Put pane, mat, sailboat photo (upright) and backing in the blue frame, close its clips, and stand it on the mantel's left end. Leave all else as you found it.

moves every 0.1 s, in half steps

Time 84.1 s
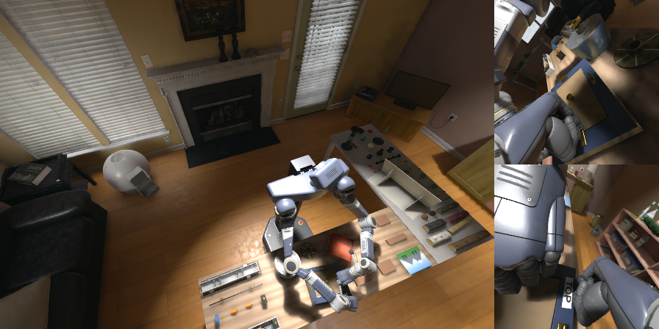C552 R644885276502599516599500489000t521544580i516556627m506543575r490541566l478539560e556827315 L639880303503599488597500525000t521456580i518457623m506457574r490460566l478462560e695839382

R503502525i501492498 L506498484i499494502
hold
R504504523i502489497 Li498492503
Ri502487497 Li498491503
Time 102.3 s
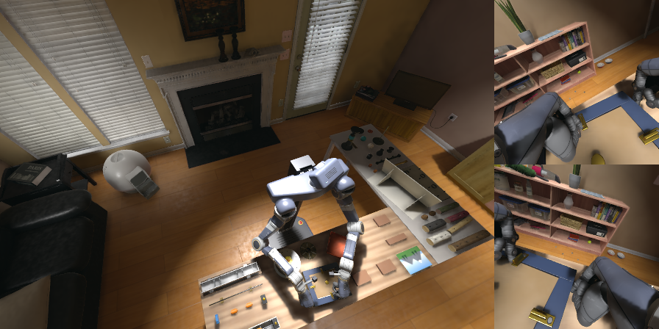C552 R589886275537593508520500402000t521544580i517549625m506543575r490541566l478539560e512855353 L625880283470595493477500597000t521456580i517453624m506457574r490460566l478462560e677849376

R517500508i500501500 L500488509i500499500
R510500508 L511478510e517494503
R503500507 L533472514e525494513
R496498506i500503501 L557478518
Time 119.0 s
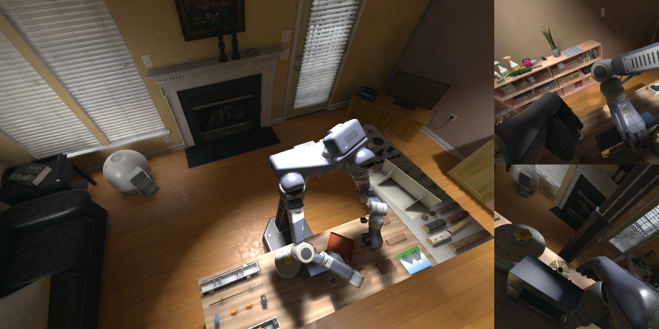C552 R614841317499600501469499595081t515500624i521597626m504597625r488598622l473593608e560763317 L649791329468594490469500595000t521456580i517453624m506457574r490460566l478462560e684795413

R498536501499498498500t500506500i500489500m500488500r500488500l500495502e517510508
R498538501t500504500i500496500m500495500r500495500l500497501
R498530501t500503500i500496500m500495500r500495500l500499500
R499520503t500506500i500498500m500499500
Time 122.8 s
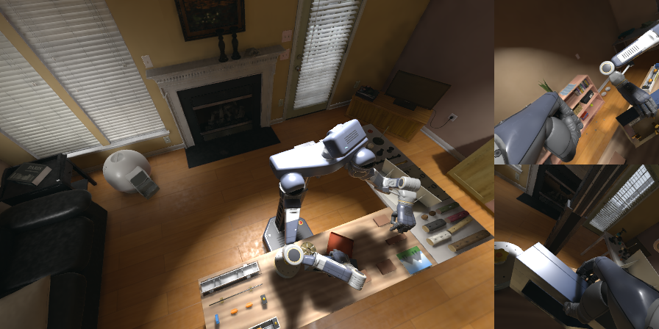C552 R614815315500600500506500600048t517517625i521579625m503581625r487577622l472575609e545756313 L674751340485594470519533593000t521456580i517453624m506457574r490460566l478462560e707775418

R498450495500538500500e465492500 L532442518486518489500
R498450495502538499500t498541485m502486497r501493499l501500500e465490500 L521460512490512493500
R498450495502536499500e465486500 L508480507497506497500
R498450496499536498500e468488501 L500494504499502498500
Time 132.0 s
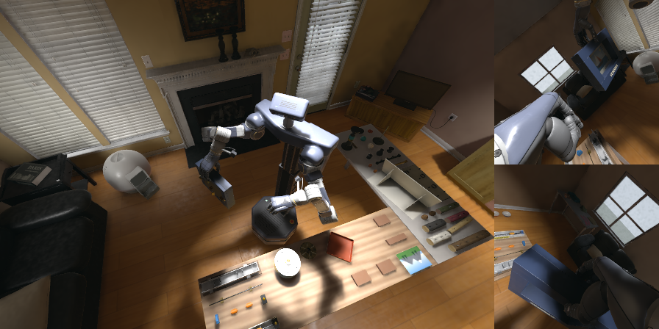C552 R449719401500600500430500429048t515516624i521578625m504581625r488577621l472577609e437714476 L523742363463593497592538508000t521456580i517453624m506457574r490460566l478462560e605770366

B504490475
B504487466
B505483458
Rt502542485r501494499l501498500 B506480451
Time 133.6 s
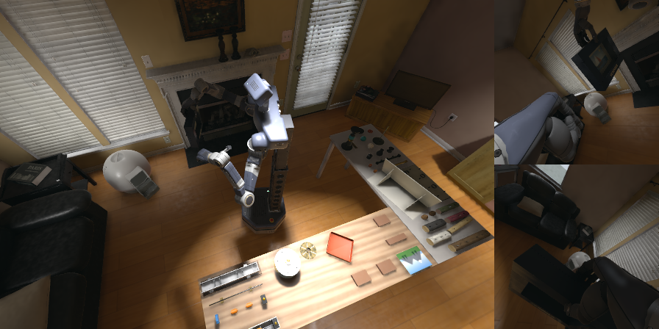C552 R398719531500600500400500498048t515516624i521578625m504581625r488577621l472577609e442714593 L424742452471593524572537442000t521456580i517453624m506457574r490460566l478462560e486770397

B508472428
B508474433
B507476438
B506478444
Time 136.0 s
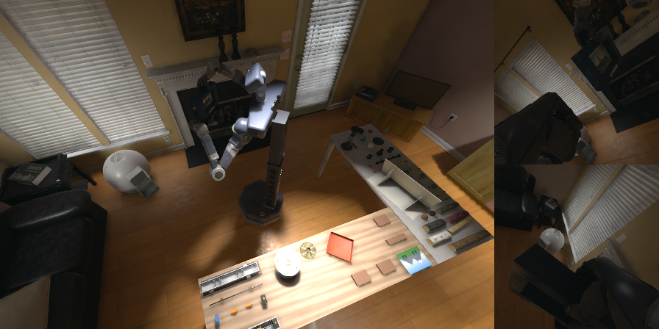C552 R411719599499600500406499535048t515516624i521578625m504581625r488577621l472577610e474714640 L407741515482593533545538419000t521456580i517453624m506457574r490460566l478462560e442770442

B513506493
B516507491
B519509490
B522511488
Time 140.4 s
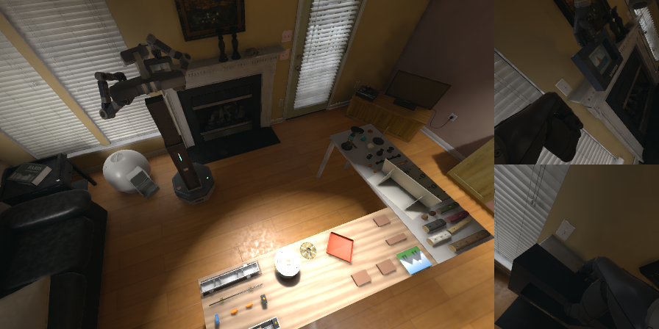C552 R281719735500600500462500593048t516517624i521578625m504581625r488577621l472577609e354714716 L216742682512593536471537412000t521456580i517453624m506457574r490460566l478462560e187770605

B529513484
B526511486
B523510487
B520509489
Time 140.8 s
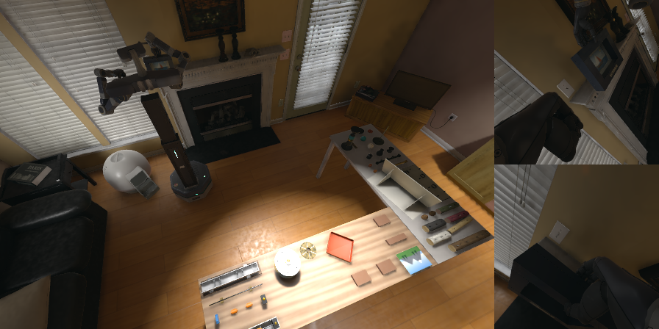C552 R277719745500600500466500594048t516517624i521578625m504581625r488577621l472577609e350714723 L210742695513593535467537413000t521456580i517453624m506457574r490460566l478462560e178770619

B518508491
B515507492
B511506494
B507504496
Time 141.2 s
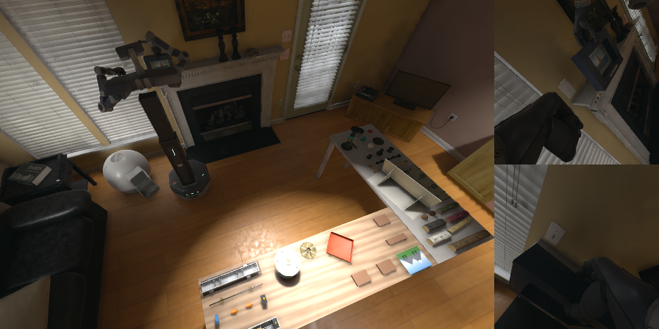C552 R276719751500600500469500595048t516517624i521578625m504581625r488577621l472577609e348714727 L207742702514593535465537414000t521456580i517453624m506457574r490460566l478462560e173770628

Rt502542485l501498500 B505502497
hold
hold
hold
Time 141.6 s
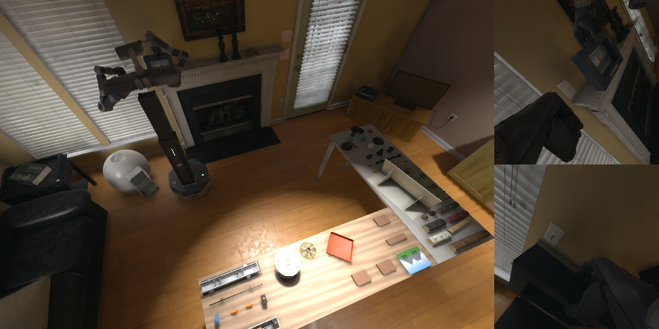C552 R276719752500600500469500595048t516517624i521578625m504581625r488577621l473577609e347714728 L207741703514593535465537414000t521456580i517453624m506457574r490460566l478462560e172770629

hold
hold
R500496500
R495494509e501490497
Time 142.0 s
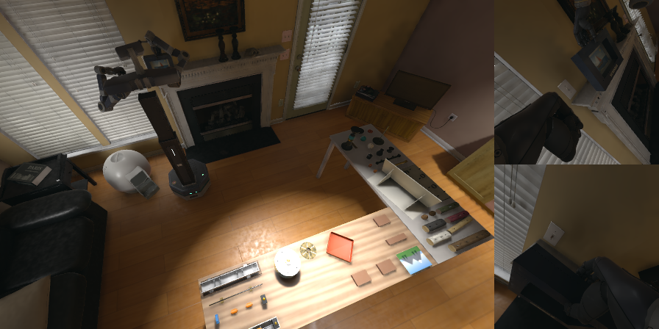C552 R276719752500600500469500595048t516517624i521578625m504581625r488577621l473577609e347714728 L207742703514593535465537414000t521456580i517453624m506457574r490460566l478462560e172770629

R490494522500498500500e504478494
R482492543e492482497
R473492563501498502500e472490502
R468492569501496502500e464496503
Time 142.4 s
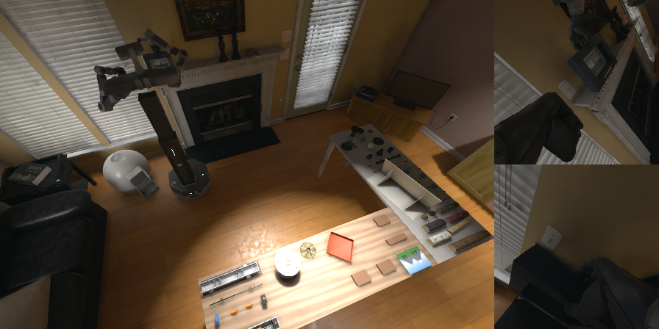C552 R271718761500600500468500595048t516517624i521578625m504581625r488577621l473577609e345711727 L207741703514593535465537414000t521456580i517453624m506457574r490460566l478462560e172770629

R467492572503496501500
R467492572502496499500
R468492569502496499500
R471496557
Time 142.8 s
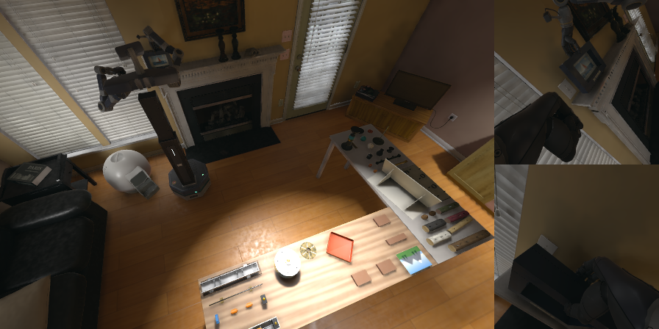C552 R263718778500600499465501594048t516517624i521578625m504581625r488577621l473577609e334709727 L207742704514593535465537414000t521456580i517453624m506457574r490460566l478462560e172770629

R480504544503498501500
R491516524
R499526507
R503520497
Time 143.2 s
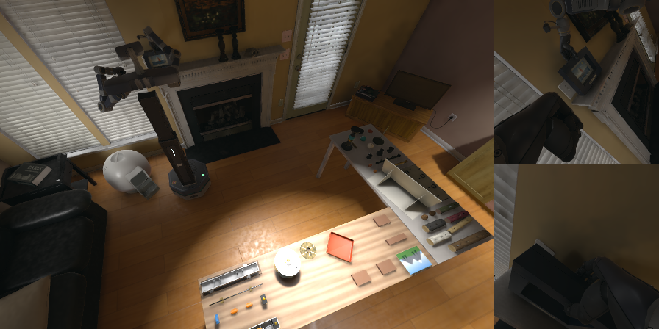C552 R260722785500600500464500593048t516517624i521578625m504581625r488577621l473577609e329711728 L207742703514593535465537414000t521456580i517453624m506457574r490460566l478462560e172770629

R505510496501500502500
R505506496
R503506497
R502504495
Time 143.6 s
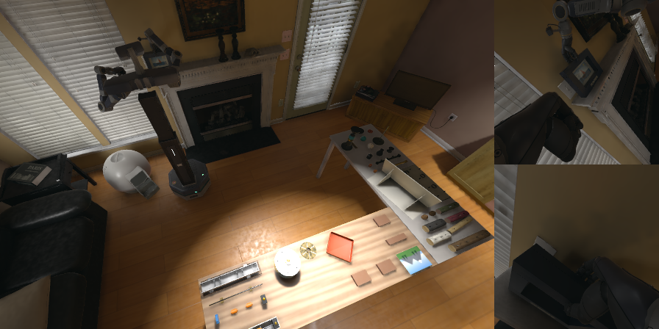C552 R260725785499600500464500593048t516517624i521578625m504581625r488577621l473577609e331713728 L207741703514593535465537414000t521456580i517453624m506457574r490460566l478462560e172770629

R502502495
R503502497t501542485l499499500
hold
hold
R504506498t500523495i499488498m501493498r500497500l500499500
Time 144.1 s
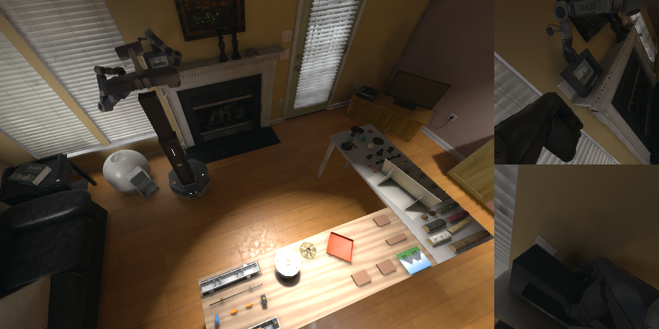C552 R260725785500600500464499593048t515516624i521578625m504581625r488577621l472577609e331714728 L207741703514593535465538414000t521456580i517453624m506457574r490460566l478462560e172770629

Rt501500500i500500501m500499500r500499500l501500500
Rt500499500i500501500m500502500r500502500l500502500
Rt500498500i500502500m500503501r500503500l500503500
Rt500497499i500503499m500504500r500504500l500504500
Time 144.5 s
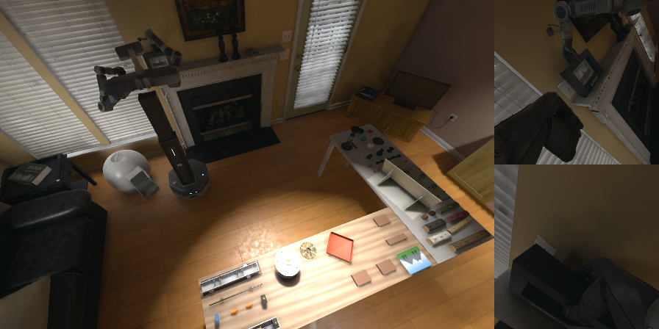C552 R260726785499600501464499593054t516513624i521581626m503583625r488580622l473580609e331714728 L207742703514593535465538414000t521456580i517453624m506457574r490460566l478462560e172770629

Rt500490499i499507499m501509500r500507500l500508500
Rt500487500i499515500m501516500r500512500l500512499
Rt499491500i499514499m501516500r500508500
Rt499497500i500510499m501513499r500504500
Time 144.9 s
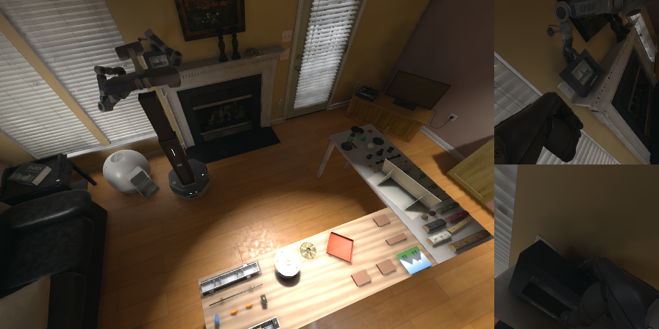C552 R260726785499600500464500593081t515502624i521597625m504598625r488591622l472592608e331714728 L207741703514593535465537414000t521456580i517453624m506457574r490460566l478462560e172770629

Ri500502499l500501500
R501494497t500501501i500495501m501504500
R502486495i500493501m501501501
R502472495t500501500i500494501m500496501
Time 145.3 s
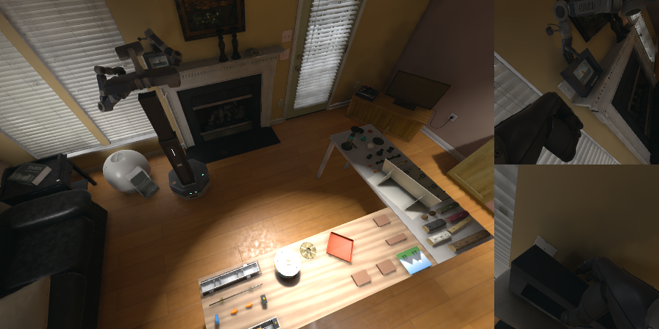C552 R260724785500600500464500593080t515502625i521593625m505603625r488591622l473592608e330713728 L207741703514593535465537414000t521456580i517453624m506457574r490460566l478462560e172770629

R503458497m499491501
R508454488m499490500
R515460471m500492500
R522468451m500496500
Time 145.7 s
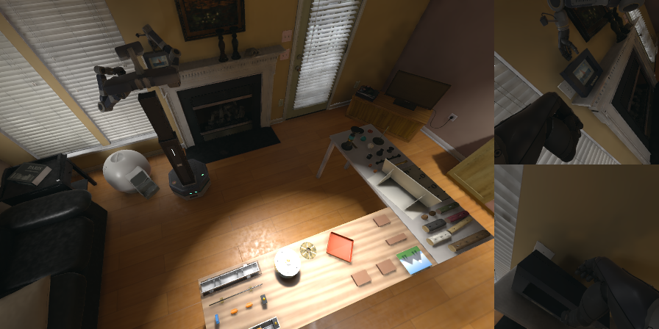C552 R261716781499600500464500593073t515503624i521591626m504592625r488591622l473592608e329708727 L207742703514593535465538414000t521456580i517453624m506457574r490460566l478462560e172770629

R529476432e537492499
R534482421e544494500
R535484418e541498499
R534484416e534498498
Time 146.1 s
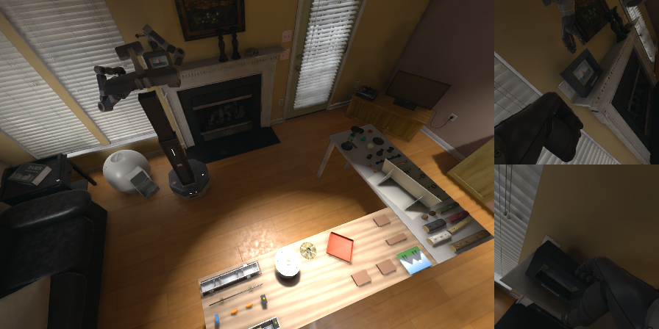C552 R268712764499600501464499593073t515503624i521591626m504591625r488591622l473592608e339708727 L207741703514593535465538414000t521456580i517453624m506457574r490460566l478462560e172770629

R533482417e529496496
R529484428
R522488446
R515494465
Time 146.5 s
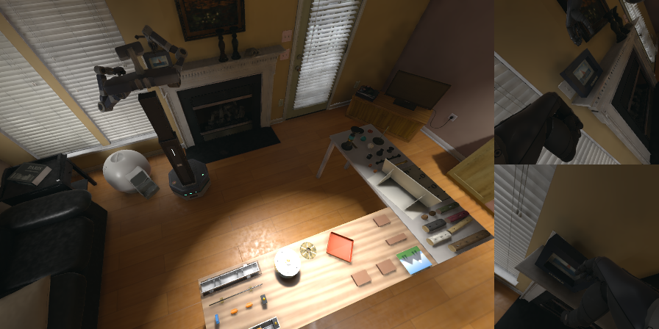C552 R273709750499600501464499593073t515503624i521591626m504591625r488591622l473592608e344707726 L207741703514593535465538414000t521456580i517453624m506457574r490460566l478462560e172770629

hold
hold
hold
hold
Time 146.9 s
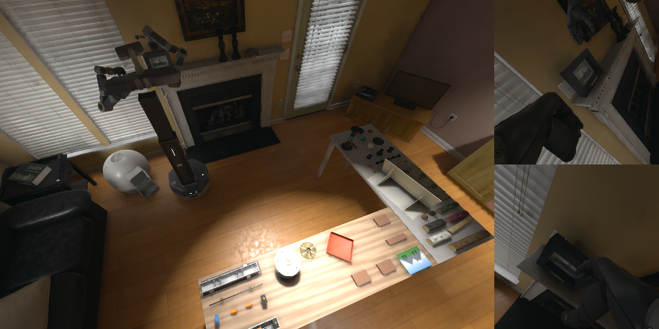C552 R274709750499600500464500593073t515503624i521591626m504591625r488591622l473592608e344707726 L207742703514593535465537414000t521456580i517453624m506457574r490460566l478462560e172770629

R503498497
hold
hold
hold
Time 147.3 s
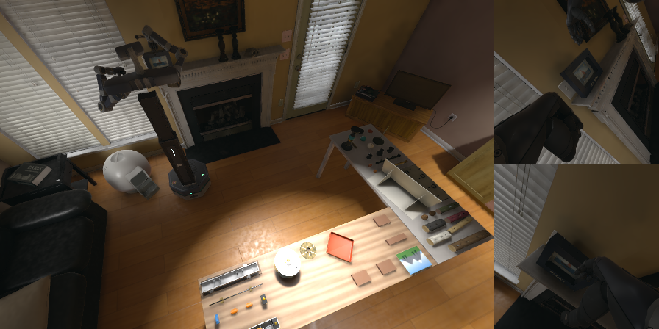C552 R274709750499600500464500593073t515503624i521591626m504591625r488591622l473592608e344707726 L207741703514593535465538414000t521456580i517453624m506457574r490460566l478462560e172770629

hold
hold
hold
hold
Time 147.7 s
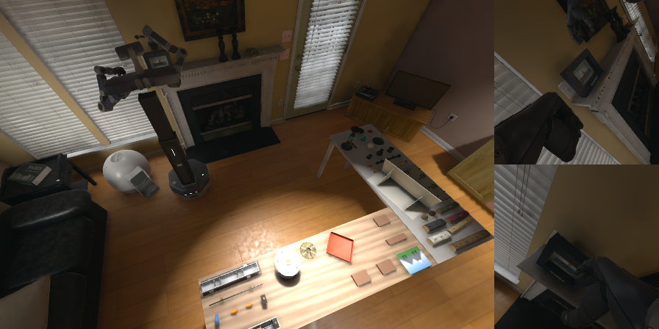C552 R274709750499600500464500593073t515503624i521591626m504591625r488591622l473592608e344707726 L207741703514593535465538414000t521456580i517453624m506457574r490460566l478462560e172770629

done
